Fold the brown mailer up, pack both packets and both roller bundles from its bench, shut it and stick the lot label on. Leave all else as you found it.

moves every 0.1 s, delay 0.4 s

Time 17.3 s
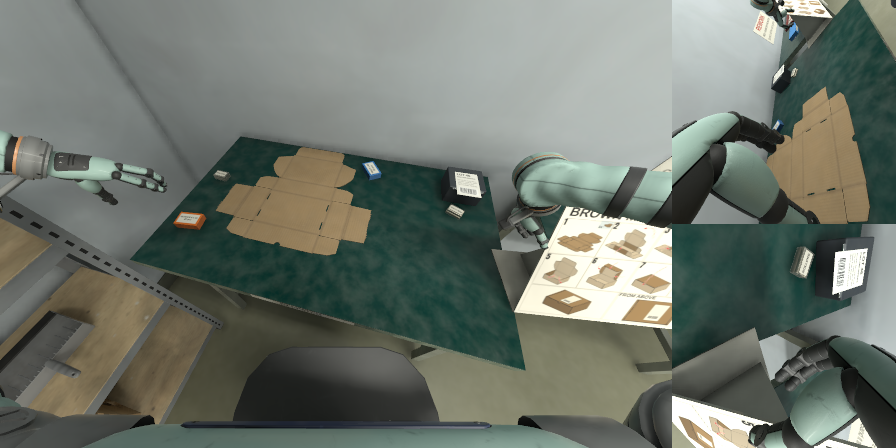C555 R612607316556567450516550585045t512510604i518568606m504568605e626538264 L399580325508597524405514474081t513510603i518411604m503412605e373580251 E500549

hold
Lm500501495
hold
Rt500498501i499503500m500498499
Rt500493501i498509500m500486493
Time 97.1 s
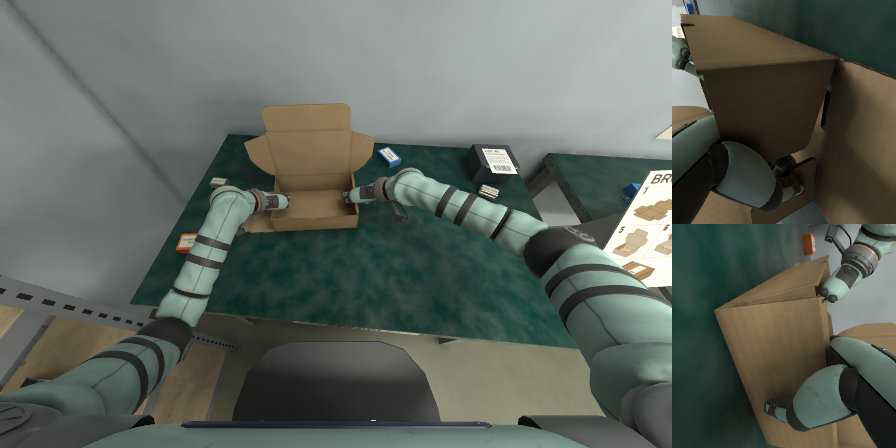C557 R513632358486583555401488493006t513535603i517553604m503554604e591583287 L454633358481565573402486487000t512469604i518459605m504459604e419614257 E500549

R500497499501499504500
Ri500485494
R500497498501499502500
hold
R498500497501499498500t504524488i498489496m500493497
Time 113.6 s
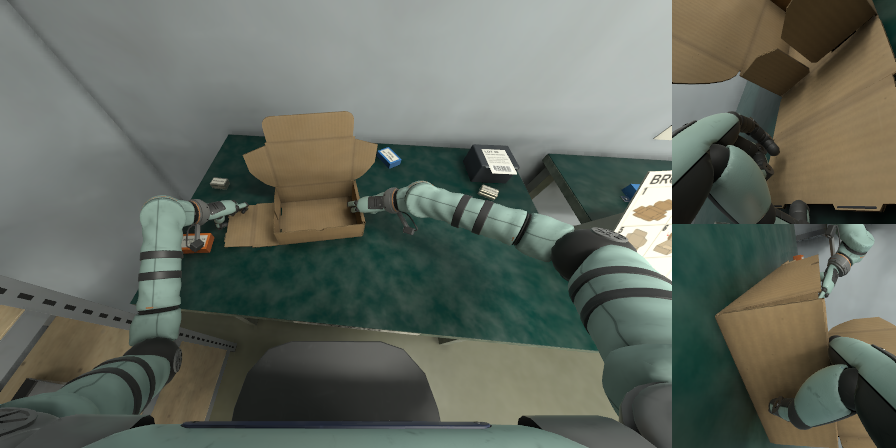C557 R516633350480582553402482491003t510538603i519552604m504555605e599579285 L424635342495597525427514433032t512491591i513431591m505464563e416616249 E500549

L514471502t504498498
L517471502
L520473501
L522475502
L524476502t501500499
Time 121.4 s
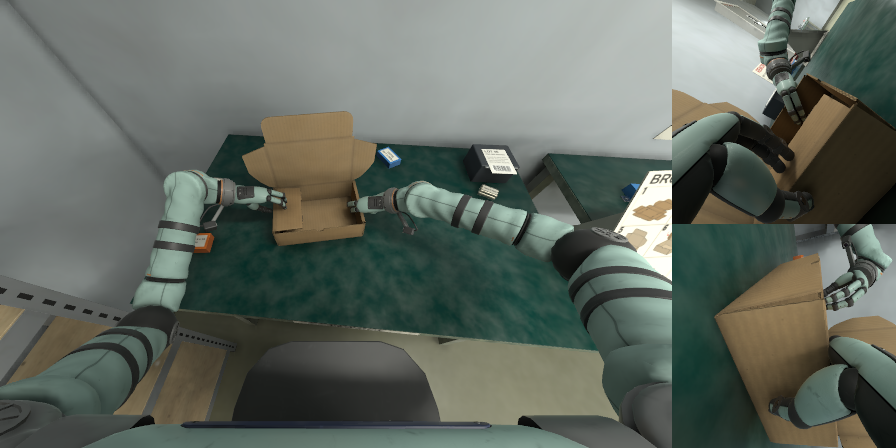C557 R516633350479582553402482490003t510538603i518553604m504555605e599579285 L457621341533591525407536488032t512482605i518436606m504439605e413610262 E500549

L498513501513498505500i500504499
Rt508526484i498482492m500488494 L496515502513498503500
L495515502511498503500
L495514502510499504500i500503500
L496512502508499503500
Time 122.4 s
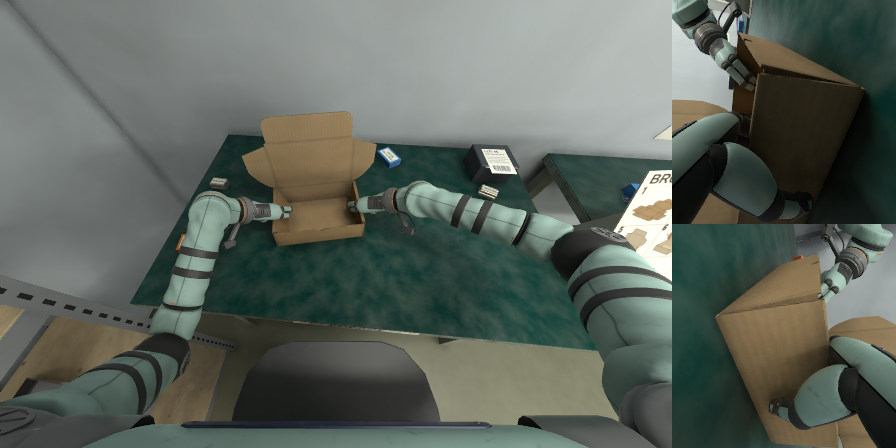C557 R515633350479582553402482490003t510538603i516553604m505555605e599579285 L456632343499583556401508487032t512482605i518437606m504438605e419617250 E500549

L489500500500500498500i499514499m500509499
Rt507525486 L491499500500500499500i499516498m500511498
Li499518497m500513497
L494500500500499500500i499520497m500514497
Li499522496m500516496
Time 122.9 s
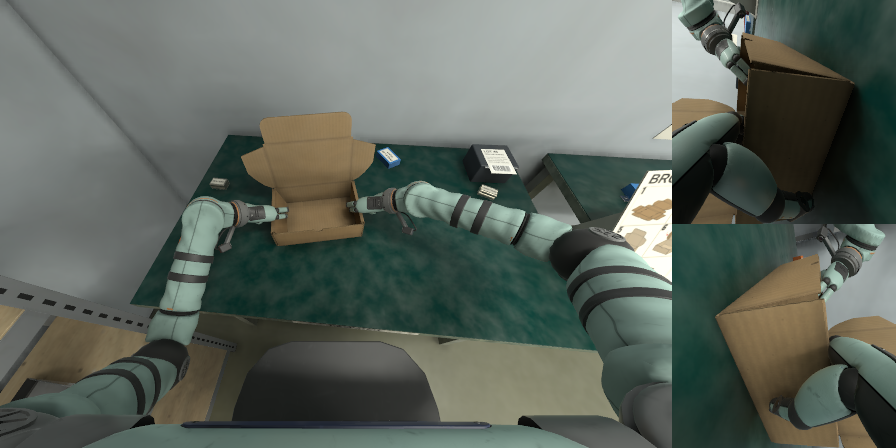C557 R515633350479582553402482490003t510538603i516553604m505555605e598579285 L453632343503582557402513487038t512482605i518431606m503432607e419618249 E500549

Li499523496m500516496
Rt507526485i501482493m499488496 L493500500500499501500t501497500i500508499m500508497
L495500500499499504500t501495500i500501499m500503498
L498501501499499508500i500499500m500502499
L500501501499499509500t500495499i500499499m500502499
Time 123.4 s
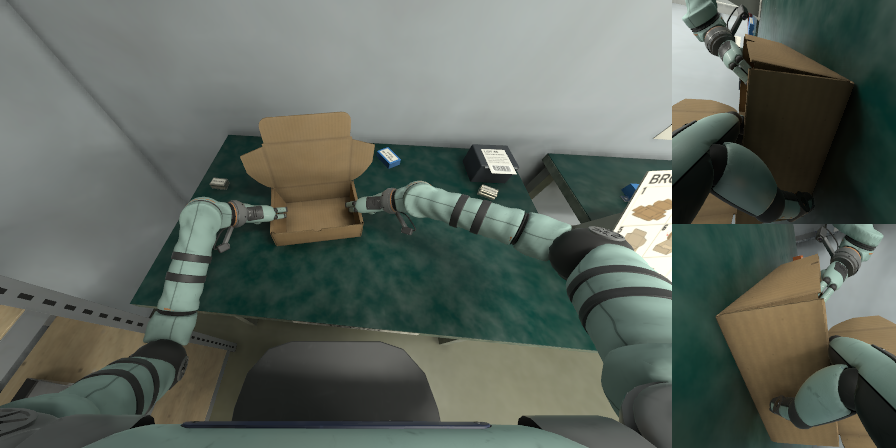C557 R514633350479583552402482491003t510539602i516554605m505556605e598579285 L453632343505582557402514488037t512482605i518432606m503434607e418617248 E500549

L501501500498499509500t500496500m500501500
L502501501498499508500i500499500
L503501501499500505500t500498500m500501500
L503499500500500499500t500496500
L503498500501500493500
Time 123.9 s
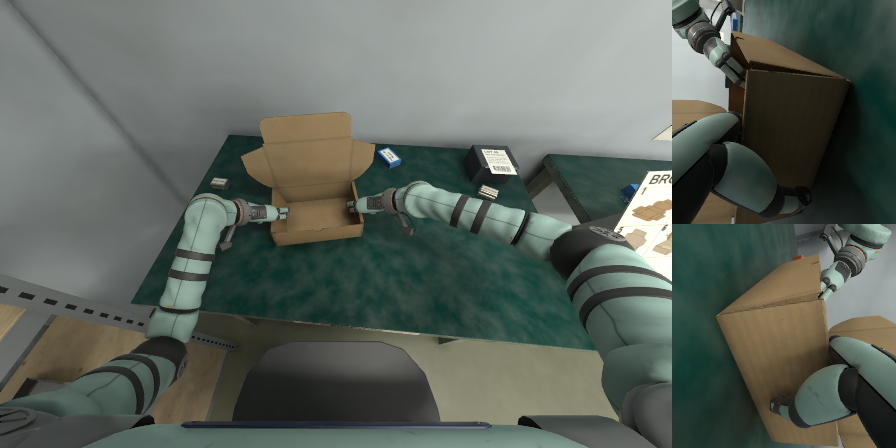C557 R515634350480583553402482491003t510539603i517554605m503556606e599579285 L453633343496582557401504487034t513477604i518428605m503431606e419617250 E500549

L502498500501500489500
L501498500501500488500t500497500i500499500
L500498499502500488500t500497500e504504494
L499498499502500488500t500497500m501501500
L499498499502500490500t500496500
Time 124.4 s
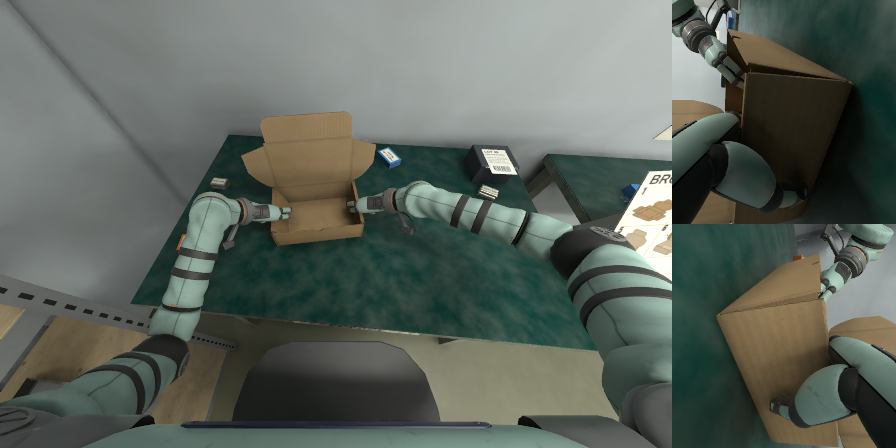C557 R515633350480583553402482491003t510539603i517554605m503556606e599579285 L454633343497583556401505487031t513472605i518427605m503431606e419617251 E500549

L499498500501500491500t501490496i500507500m500505499
Lt502479490i499516499m500511498
Lt504471483i499523497m500515496
Li499517497
Lt505471484i500516497m500512497
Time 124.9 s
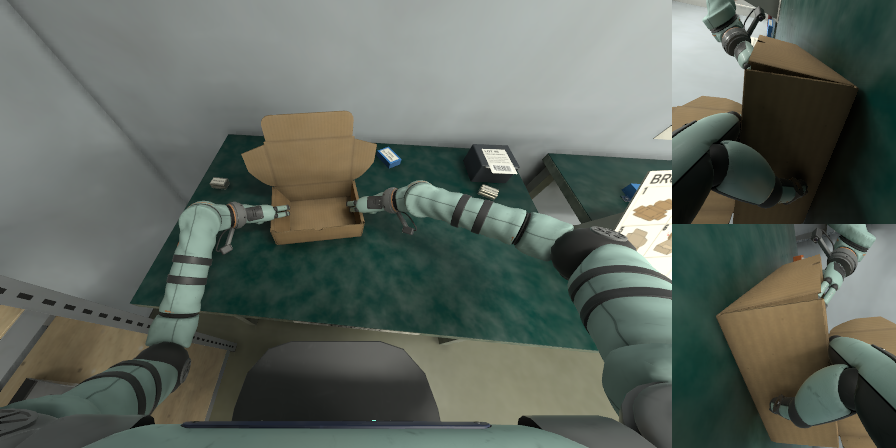C557 R515633350480583553402482491003t510539603i517554605m503556606e599579285 L455632343514580559404526487029t513469605i518426605m504429606e420618247 E500549

L502499499t505473486i500515497
L503502499500500506500t504475488i500513498m500510498
L504506499499500512500t504477489i500511498m500509498
L503507500499500509500t504478489i500510498m500508498
Rt507527483 L502509500t503479489
L501511500t503479491i500509499m501507499
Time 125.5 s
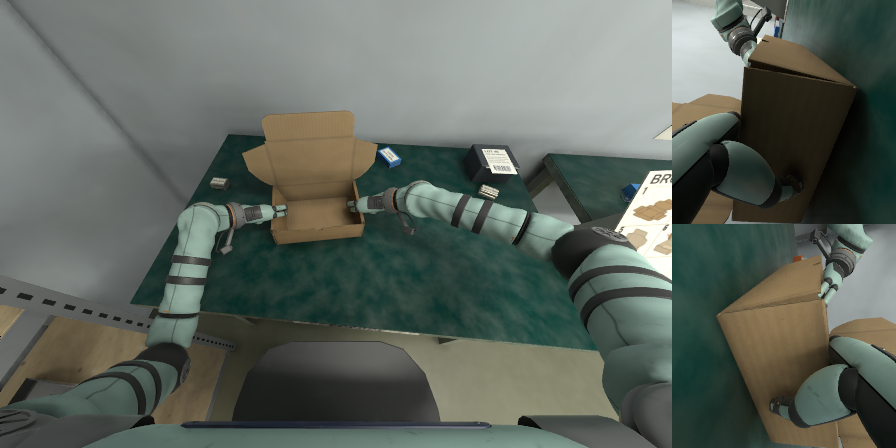C557 R516633350480582553402482490003t510539603i517554605m503556606e599579285 L454632343516580558405528487018t512466603i518435605m503435605e420618247 E500549

L501512500i500510499
Lt503480491
R501503500 Lm501507499
hold
hold
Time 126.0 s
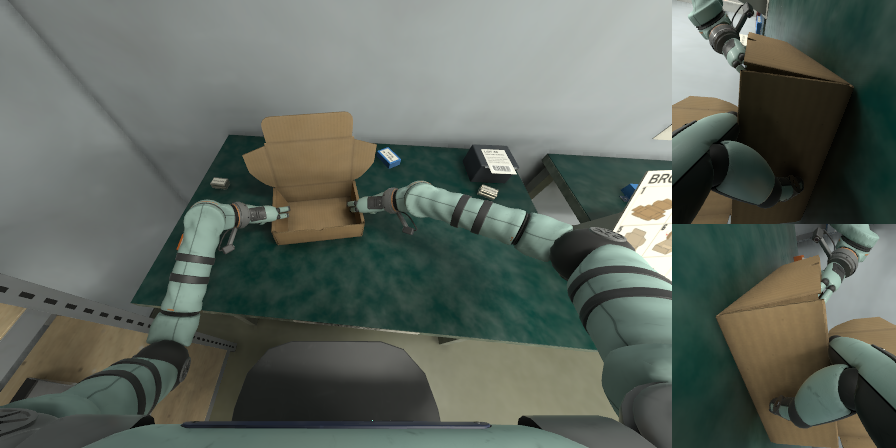C557 R516633351480582553402482491003t509538603i517553605m503555606e599579286 L455634344508581558403519487019t512466604i517434605m502435605e420618249 E500549

L502507501500501508500t505473485i501516497m501510497
L504503501499501514500t506471484i501517497e504499506
L504500501499500517500i501518497m501511498e505498509
L504497501499500515500t505471483m501510498
L502498500500500506500
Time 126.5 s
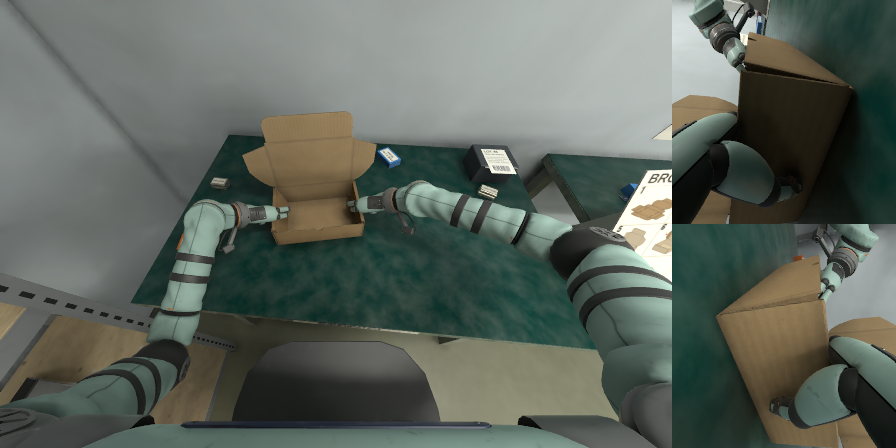C557 R516633351480583553402482491003t509538603i517553605m503555606e599579286 L455634344507582557403518486019t511466604i516434605m503435605e419618249 E500549

L500499499501500496500
L498499499501500490500
L497499499502500488500
L498499499502499488500
L498498500501499489500
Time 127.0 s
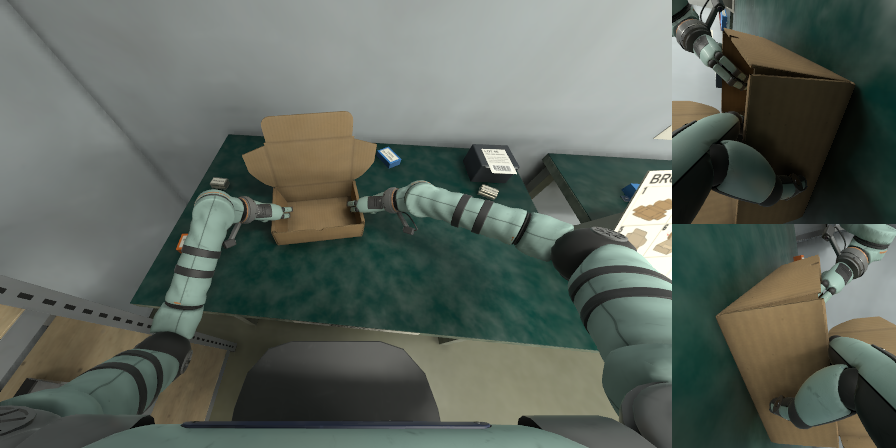C557 R516633350480583553402482491003t509538603i517553605m503555606e599579285 L455632344493583556401501487018t515467604i517435605m503437604e420617252 E500549

L499498499501500490500
L499498499502500491500
hold
hold
hold
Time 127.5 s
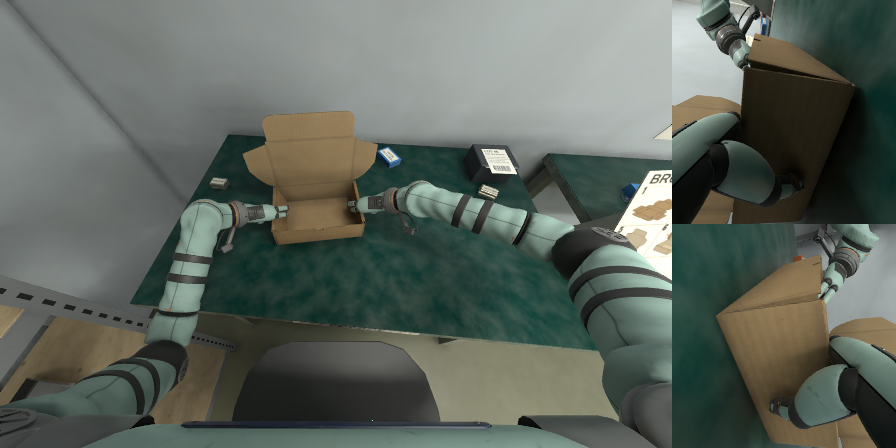C557 R516633350479582553402482490003t510539603i517553605m503555606e599579285 L454632343513580558404524487018t513465603i518435605m504435605e419618247 E500549

L501502500500501505500t503475487i499514497e503500503
L502506500499501511500t503479490i499511498m500509498
L502508499499501508500t502482492i499509498m500508498
L502509499t502484493i499507498m500506498
L501510499t502486494i500506499
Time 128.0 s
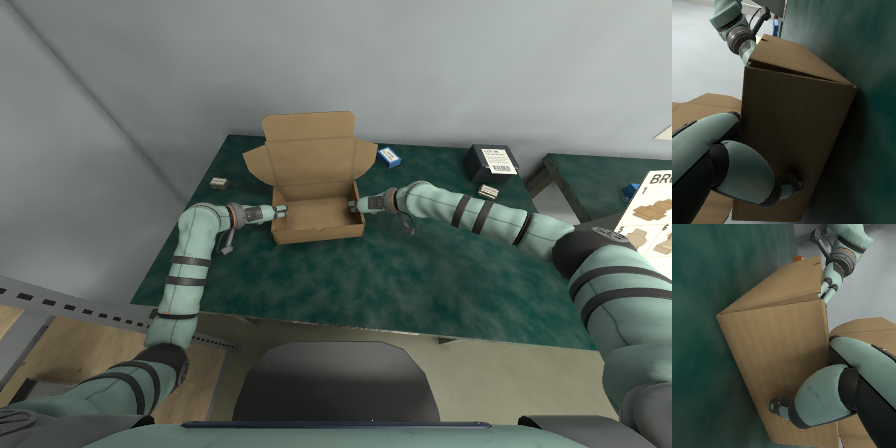C557 R516633350479582553402482490003t509538603i517553605m503555606e599579285 L454632343514580559405527486017t512465603i518436605m504435605e419618247 E500549

L501512500m501504499
Lt503487495i501505500
hold
Lt503488495i501505500
Li500504500m500504500
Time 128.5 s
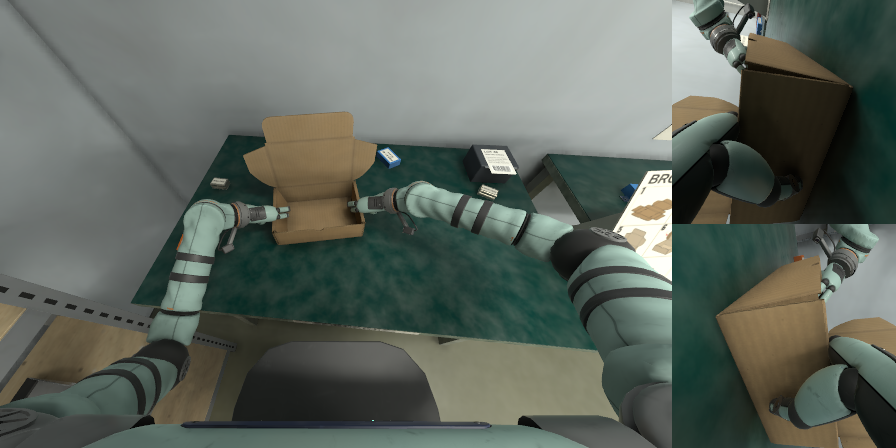C557 R516633351480582553402482491003t509538603i517553605m503555606e599579285 L455634344508582557403519487018t512465604i517435605m503435604e419618249 E500549

L501511500502500504500t503485493i500507499m500505499
L502507500501500509500t505476487i500514497m500509498
L503503500500500514500t506472484i500517496m501511497
L504500501500500516500t506472484i500518496
L504497500500500515500m501511498
L501497500501500506500t504470483m500509499
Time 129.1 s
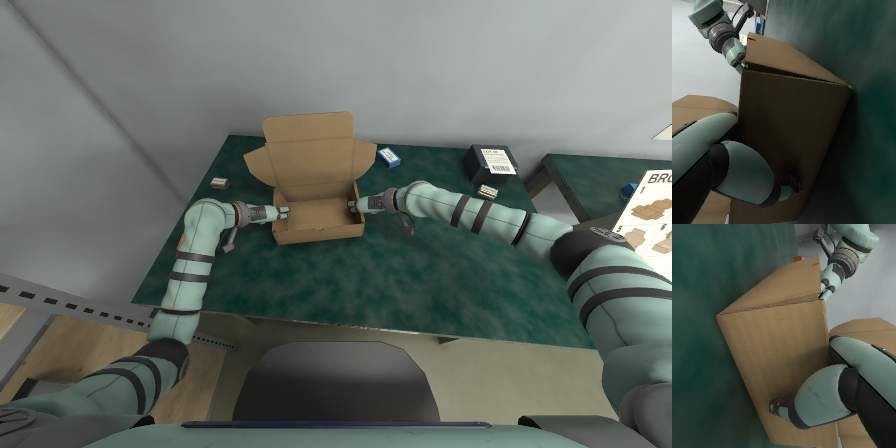C557 R516633351480582553402482491003t509538603i517553605m503555606e599579286 L455634344506583556402517487018t511465603i517434605m503435605e419618250 E500549

L499498499502500495500m500508499e503502495
L498499499502499490500
L498499499502499488500
L498499499502500488500
L498498499502500488500
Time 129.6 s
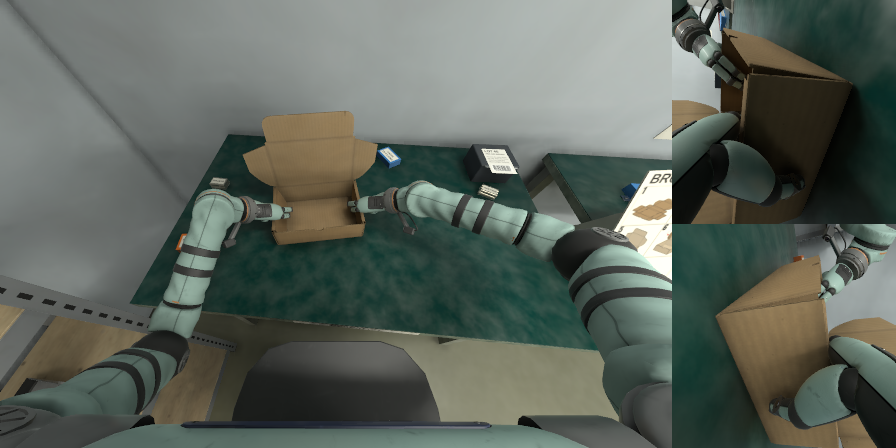C557 R516633350480582553402482490003t509538603i517553605m503555606e599579285 L455632344493583556401501487016t514465604i517436604m503438604e418616252 E500549

L498497499502500489500
L498498499502501490500
hold
Li500514497m500510497
hold
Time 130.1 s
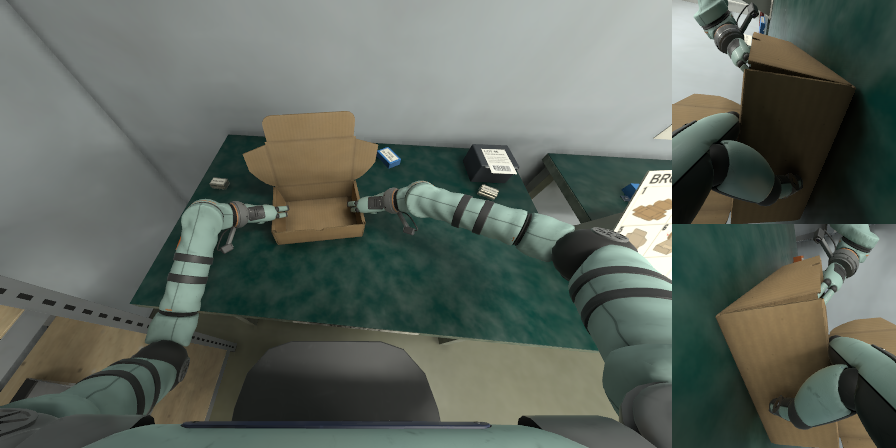C557 R516633350479582553402482490003t509538603i517553605m503555606e599579285 L454632343512581558404524486014t512464603i518438605m503437605e419618247 E500549

L500497499501501498500
hold
hold
L501502500501501505500t505473485i499512497m500509497
L502506500500501510500t504476487i499510498m500508497
L502507499500502508500t504478488i499509498
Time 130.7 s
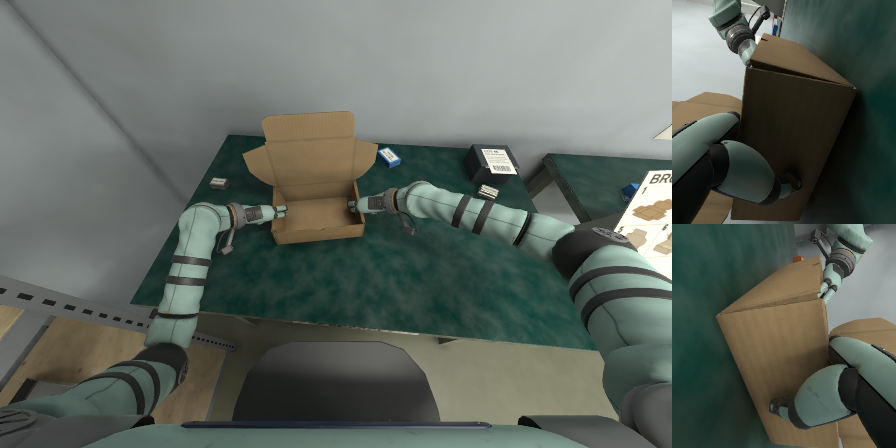C557 R516633350479582553402482490003t509538603i517553605m503555606e599579285 L454632343515580558405527486014t511464603i518438605m504437605e419618247 E500549

L502509499t503479489m500507497
L501511499t503480490i499509498m500507498e508503497
Rt508529482i500484493m501490495 L501512500t503481490m500506498e509504496
L501512500t503481491m500506499e506504496
Li500508499
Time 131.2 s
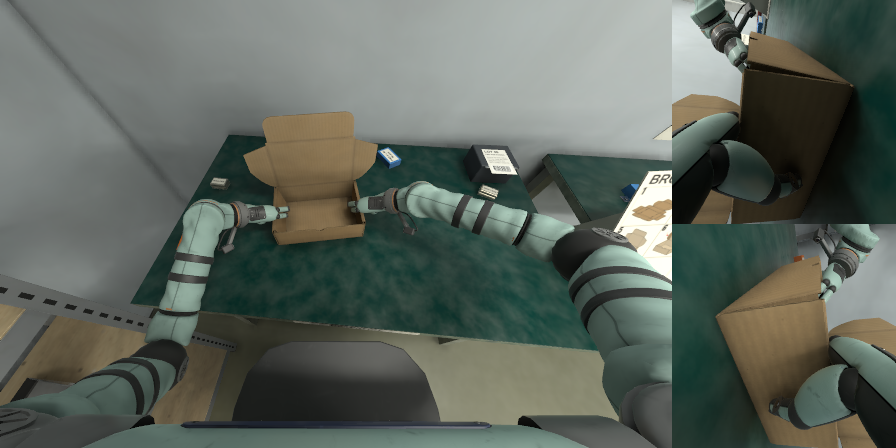C557 R516633351480582553402482490003t509538603i517553604m503555606e599579285 L455633344508582557403518487014t512463603i518437605m504437605e418617249 E500549

Rt507528483i500484494 Lt504482491
hold
L501511501502500503500t504479489i500511498m501507498
Rt508529482 L502508501502500508500t505474485i500515497m501509498
L503504501501500514500t506473484i500516496m500510497
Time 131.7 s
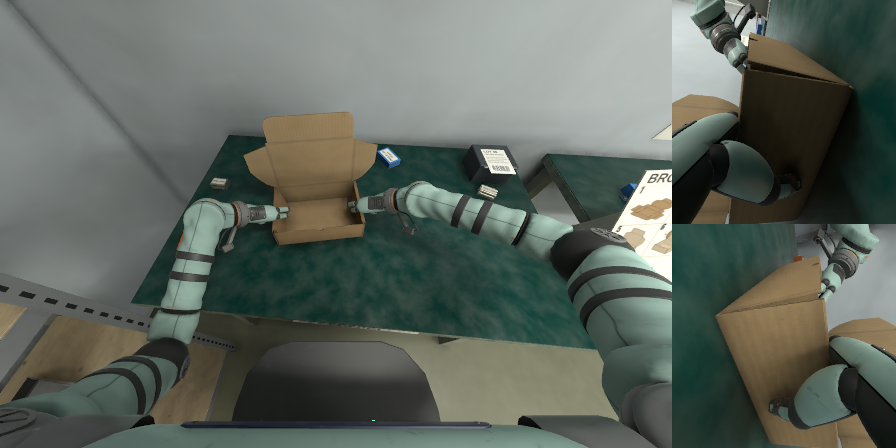C557 R516633351480582553402482491003t510538603i517553604m505555605e598579286 L455634344509582556403519487015t511464603i517437605m503436605e419618250 E500549

L503500501500500517500t506471484i500517496m500511497
L503498501501500516500
L501498500502499506500t504471483m501509498
L499498500502499495500
L498498499502500490500
L498499499502500488500
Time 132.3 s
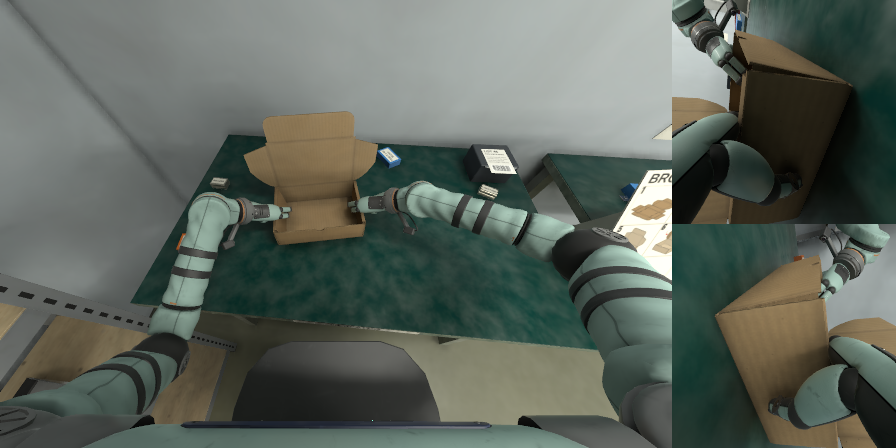C557 R516633351480582553402482491003t510538603i518553605m505555605e599579285 L455633344497584554401504487013t513464603i517438605m503438604e419617252 E500549

L498499499502500487500t502476487i500508498m500504499
L498498499502500488500e504503493
L498497500502500489500t502474485i500509498m500505498
L499498499502501490500t503471483i500511497m500507498
L499499499502501494500t504471482i499512497m500509497
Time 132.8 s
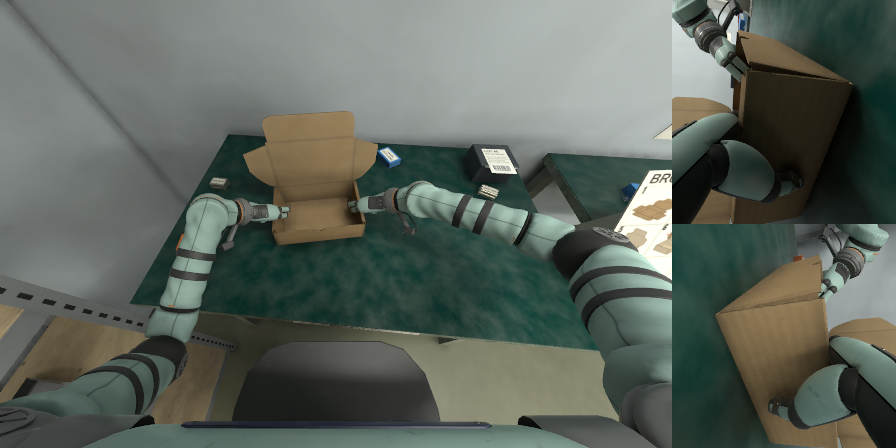C557 R516633350480582553402482490003t510538603i518553605m505555605e599579285 L455632343502582557402511487011t514463604i517440604m504440604e418617250 E500549

L499498499502501497500t504470482i499512497
Lm500508497
hold
L500498499501502499500t504473485i500509498m500507498
L501502499501502504500t503477488i500506499m500506498
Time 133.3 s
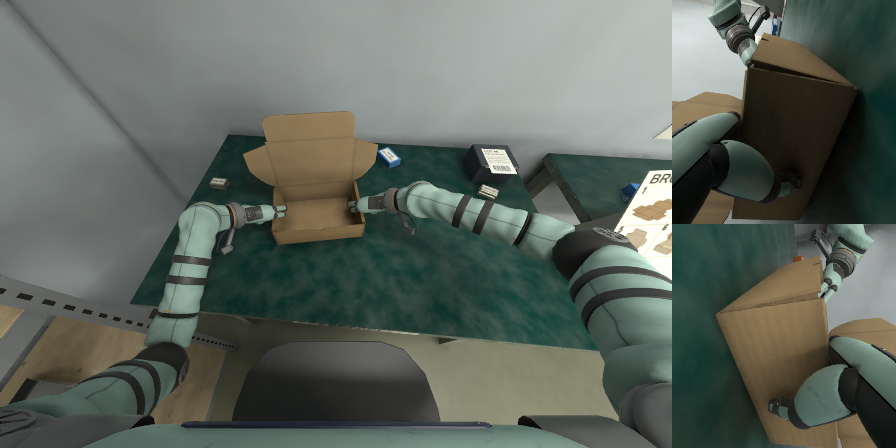C557 R516633350479582553402482490003t510538603i518553605m505555605e599579284 L454632343514580558405527486011t512463604i518441604m504439605e419618247 E500549

L502506499500502509500t503480490i500504499m500504498
L503507499500501507500t502483492i499503499m500504499
Ri499483493m500491496 L502510500t502485493
L502512500t502486494i500504499m500504499
L502513500t502487494i500503499
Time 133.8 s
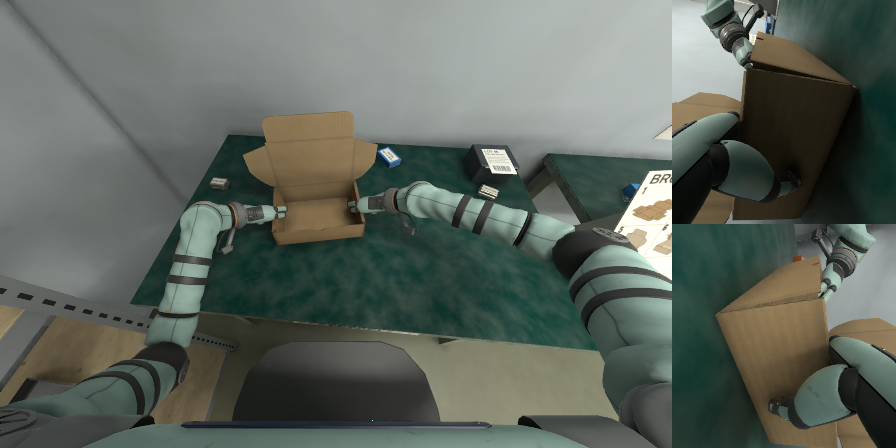C557 R516633350480582553402482490003t510538603i518553605m505555605e599579285 L454633343510581558403522486011t512463604i518440605m504439605e419618247 E500549

Lt502488495i500503500m500503499
Li500502500
hold
Lt503488495
L501512501502500504500t502491497i500502500m500502500
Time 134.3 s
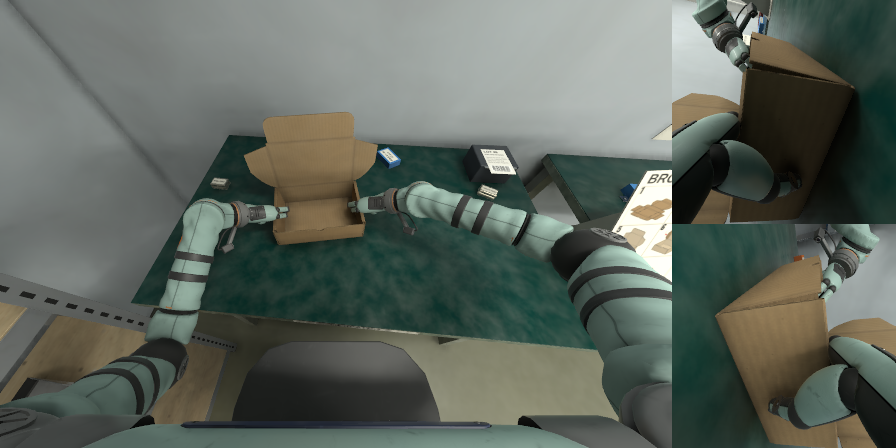C557 R516633351480582553402482491003t510538603i517553605m505555605e599579286 L455633344509582556403520486012t512463604i517439604m504438605e418618250 E500549

L502510501500501507500t501497499i500501500m500501500
L504507501497502510500t500501500i500499500m500499500
L506504500495501511500t500501500
L506501500494501510500t501501500i500497500m500497500
L505500501494500510500i500499500m500499500e503495513
L503500501493499510500t502497499m500501500e504494514
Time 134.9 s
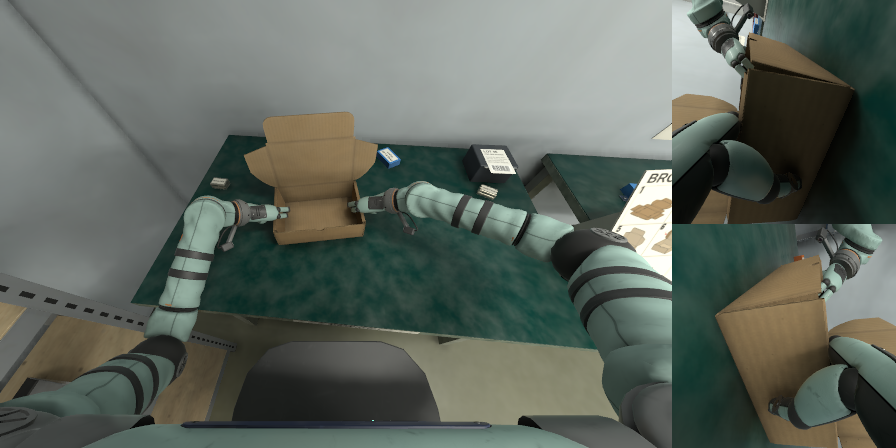C557 R516633351480582553402482491003t510538603i517553605m505555605e599579286 L455634344506585553402515487013t511464604i517438605m504438605e418617251 E500549

L502501501493500509500t502495498m500503500
L502502501493500508500m500504500
L501502500495500505500t503493498i500502500
Lt503492498i500501500m500503500
Lt503491498
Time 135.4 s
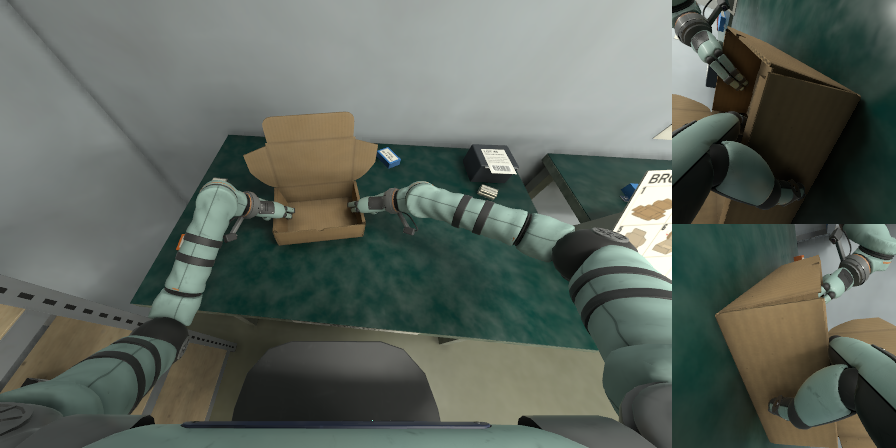C557 R516633350480582553402482490003t510538603i517553605m505555605e599579285 L456634343491591542401496487022t510470605i517436605m504437605e418614258 E500549

Lt503491497
Lt503497499i501502500m500501500
Lt503493498i500504500m500502500
Lt504481492i500512498m500506498
Lt505470485i499518495m500510497
Lt506467482i500518494m500510496
Rt508529481i499484493m499492497 Lt506468483
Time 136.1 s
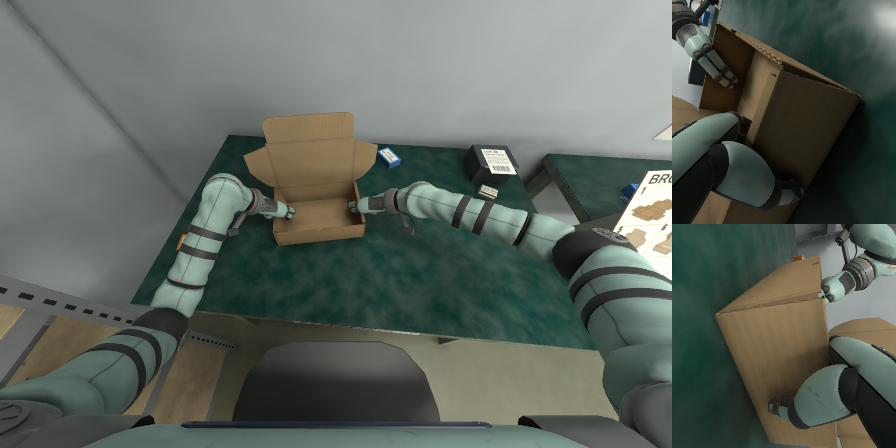C557 R516633350480582553402482490003t510538603i517553605m505555605e599579285 L456634343486592537401490488020t511471605i518438605m504440605e418612262 E500549

Li500513496m500506498
L502499499500500495500t505473485i499509498
Rt509530481i500485494 L500499499501500490500m500503500
L499499499501500488500i500509497
L499499499501500487500i500510496m500504498
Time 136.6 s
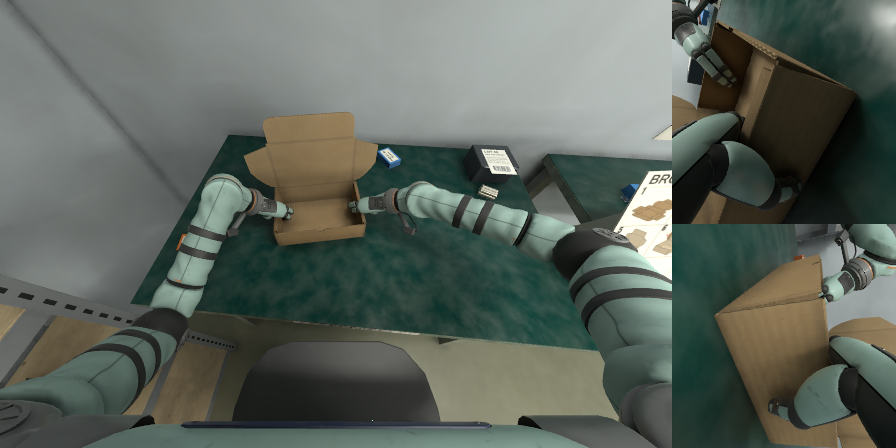C557 R517633350480582553402482490003t510538603i517552605m505555605e600579285 L456635343486592537401490488004t511465603i518448603m504447602e418612261 E500549

L499498499502500486500m500505498
L498498499502500486500
L498498499502500487500t505476486i499511495m500506497
L498498499502501487500
L498497499502501487500e505504495
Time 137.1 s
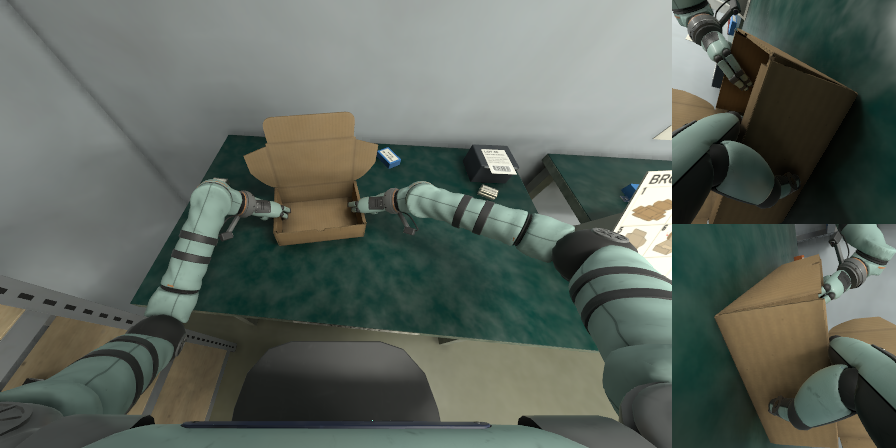C557 R516633350480582553402482490003t510537603i516552604m504555605e599579285 L455634343501592538401506487004t511463602i518447604m503446604e416613258 E500549

L498496499502501487500i500509497
hold
L498496498501502494500t507472485i500506499m501503499
hold
hold
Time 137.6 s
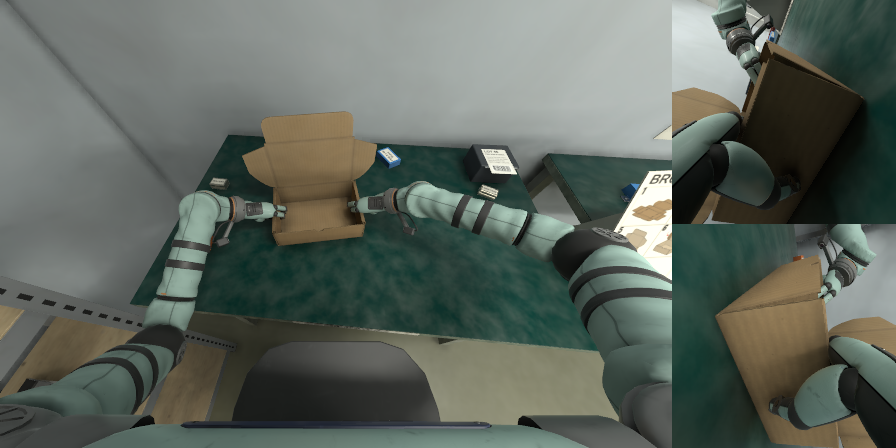C557 R516633350479582553402482490003t510538603i516553605m504555605e599579284 L455634343520589541405528487005t510465603i517449603m503447603e417615254 E500549

hold
L501500498500503500500t506474487i500506498m500503499
L502502498499503506500t506476489i500504499m500502499
L503504498498503508500t506478490i500502499
L504506499499503507500t505481491
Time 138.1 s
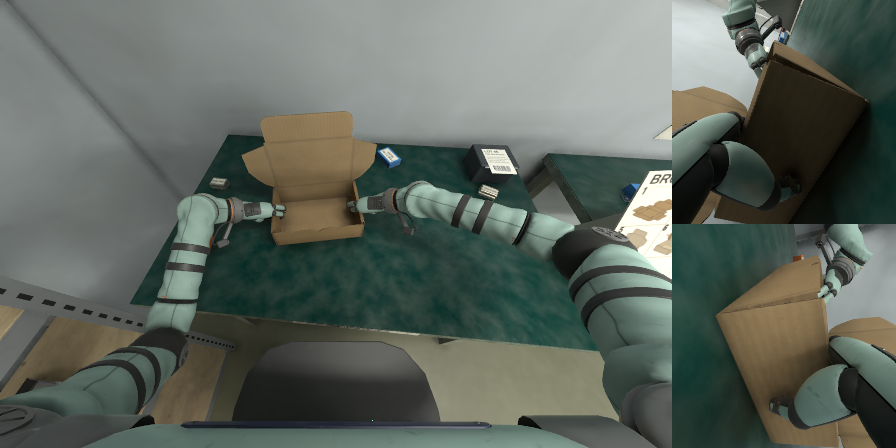C557 R515633350480582553402482491003t510539602i516554605m504556605e599579285 L455634343523588542406531486006t510466603i517448603m504447604e418616253 E500549

L504509499499502504500
L504511499t505483492i500505499m500502499
hold
L504510499500501501500t506484493
hold
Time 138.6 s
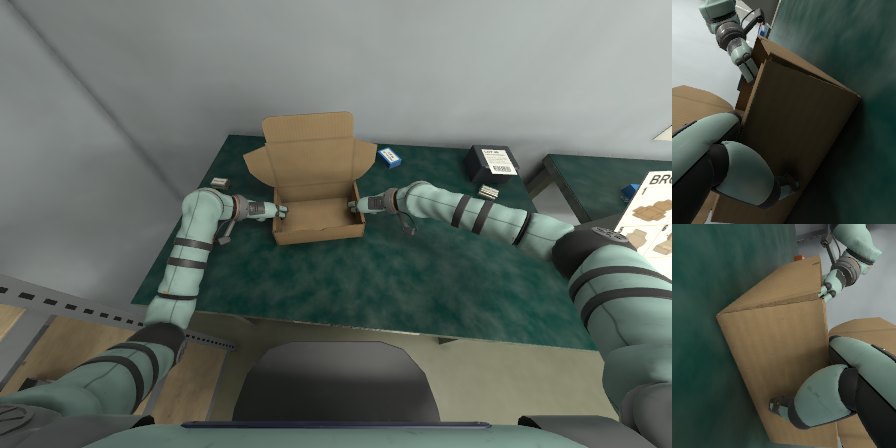C557 R516633351480582553402482491003t510538603i516553605m504556605e599579285 L455635343512591540403519487005t510464603i517447603m504446604e417614256 E500549

hold
R500501499t506523487i500487495m500493497 L503506500t505488495i500503499
R499500499t502508497i500496499m500497499 L502502500t502496499i500501500m500501500
R499499500t500499500i500501500m500501500 L501500500t500501500i500499500m500499500
R499496499t500499500m500502500 L500497499t500501500i500499500
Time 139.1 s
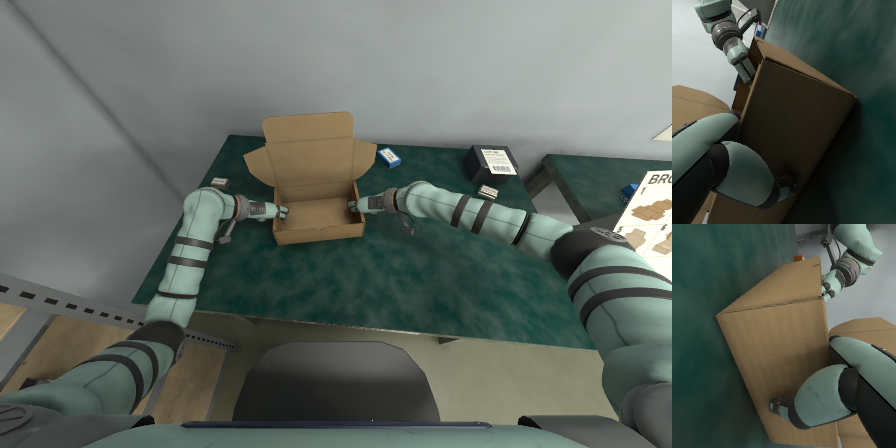C557 R516633351480582553402482491003t510538603i516553605m504556605e599579285 L455635343512591539403518487005t508463602i518447603m504446604e417614257 E500549

R500487495t500499500i500502500m500502500 L500489497t500501500i500498500m500498500
R502478491t500499499i500502500m500503500 L499480495t500502500i500498500m500497500e497498501
R503473489t501493500i500506500m500505500 L498476493t500508500i500494500m500494500
R503473489499500499500t501481501i500513500m500510500 L498476492t502519501i500487501m500488501
R501473489495500497500t502477501i501517500m500514499 L499475491500499501500t503523501i500481501m500484501
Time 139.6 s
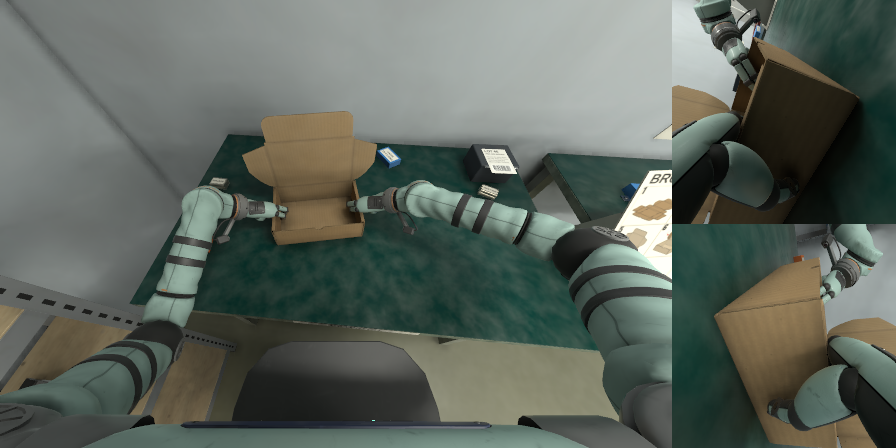C557 R515632350480582553402482490008t510535603i516555605m504557605e600577284 L454634342511591539402517487008t508466603i518446604m504445604e415614255 E500549

R500474489492501496500t502480501m499512500 L500474490500498502500t503518501i500487501m500489501
R499474489488502494500i501506500m499506500e499471511 L503469485499495505500t502511501i500494501m500495501e490494503
R498476490486503493500t501494500i501500500m499500500 L504467481499493507500i500501500m500501500e489493504
R498485493491502495500i501497500m500498500 L503478486499495505500t501502500i500503500
R500494496m500498500
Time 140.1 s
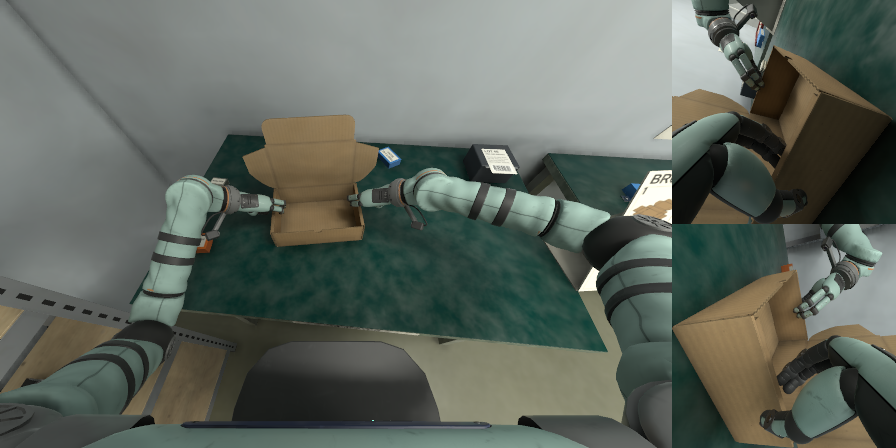C557 R517620345481584551402484491034t511521604i516567605m504567605e605569285 L454623339510591539402516487036t510481604i518433605m504433605e411612256 E500549

R500498499499500500500t500499500i500498500 Lt501500500
hold
R500499499
B500500501
B499502511
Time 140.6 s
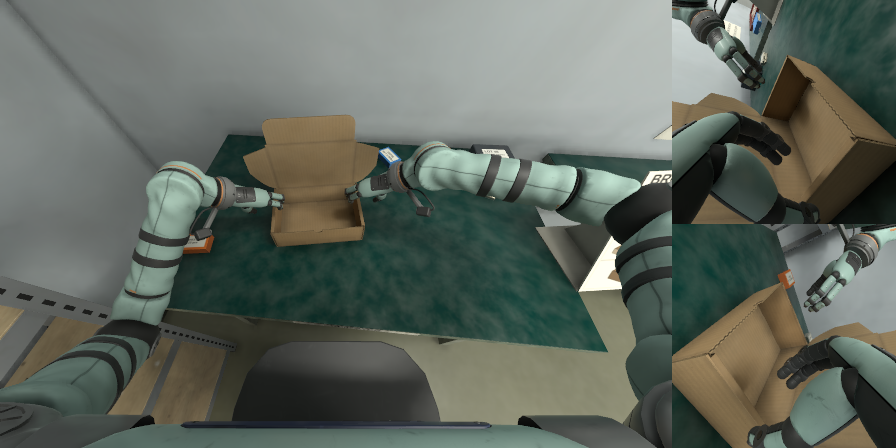C557 R517611341491592538400492496050t513509604i518571605m503571605e604558289 L455611333499592539403508479050t512492604i518429605m504429605e407609257 E500549

B497506528
B495508542
L497499498 B494509546
B495508539
B497505522
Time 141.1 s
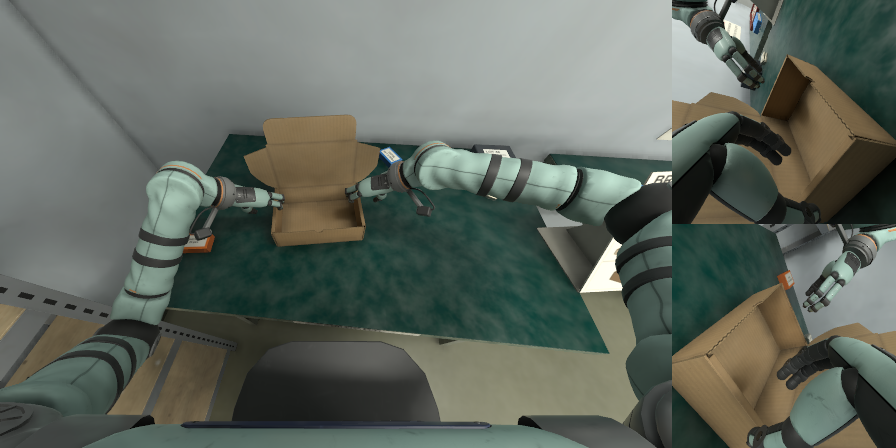C557 R516611341490592537400491496050t513508604i518571605m503571605e603558288 L455611333499592538403508479050t513492604i518429605m504429605e406609257 E500549

hold
hold
hold
hold
hold
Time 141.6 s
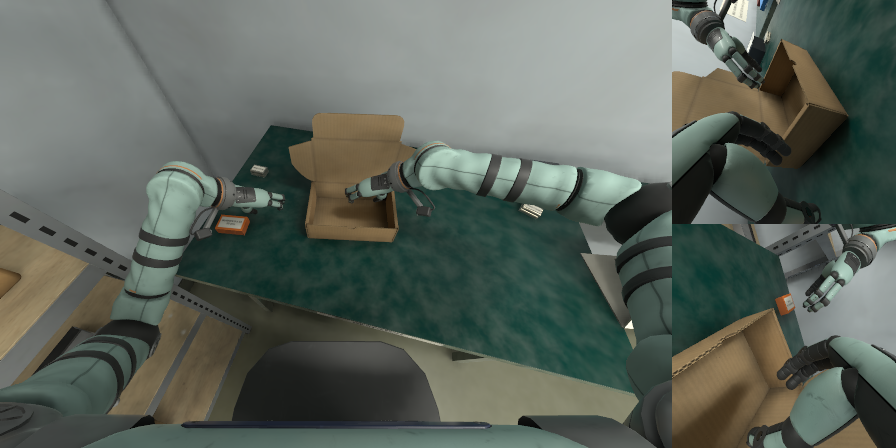C557 R517611341491592537400492496050t513508604i518571605m503571605e606558289 L455611333500592539403509479050t513492604i518429605m504429605e408609257 E500549

hold
hold
hold
R506499500499506504500t500497500i500503500m500503500 L494499500499492500500t500504500i500497500m500497500
R512498500498512509500t500491500i500509500m500508500 L487499501498484499500t500509500i500491500m500491500
